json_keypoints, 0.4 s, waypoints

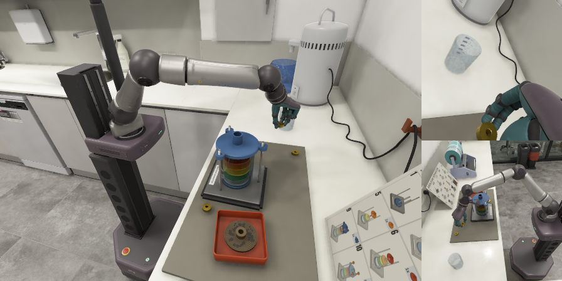R 693 111 149, 2 2 -100, 58 82 3, 20, tips 15 26 125, 24 62 126, 6 62 125, -10 41 57, -22 41 52. Base. Camera 689 -626 567, -29 76 -57, 94 33 -5
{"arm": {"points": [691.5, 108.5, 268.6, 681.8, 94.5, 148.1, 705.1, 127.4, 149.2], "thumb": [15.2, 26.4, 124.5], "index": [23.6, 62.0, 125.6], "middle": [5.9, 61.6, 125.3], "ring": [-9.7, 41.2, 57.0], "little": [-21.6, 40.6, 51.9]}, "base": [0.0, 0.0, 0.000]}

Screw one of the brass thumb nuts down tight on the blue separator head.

{"arm": {"points": [643.4, 62.2, 361.4, 639.5, 53.4, 241.0, 649.6, 77.1, 241.8], "thumb": [16.2, 42.0, 120.2], "index": [22.5, 54.3, 123.2], "middle": [5.6, 54.1, 122.3], "ring": [-10.2, 42.4, 55.8], "little": [-21.4, 41.0, 51.4]}, "base": [-0.1, 0.5, 0.000]}
